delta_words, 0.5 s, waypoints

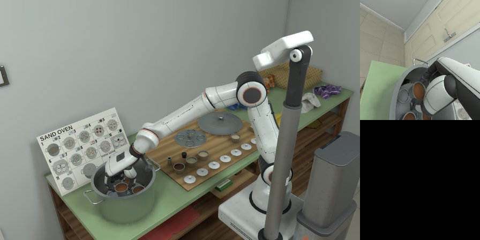R -267 957 1057, -3 99 16, -99 0 -15, 27, tips 21 34 176, 21 100 178, 9 64 89, -14 61 79, -31 59 72. Base. Camera 1110, -1 51 86, 100 2 0

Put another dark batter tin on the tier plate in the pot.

R down 62 near 1 tipaway 0 close 15t501510498i501489498m500499500r500500500l501499501 B500500500
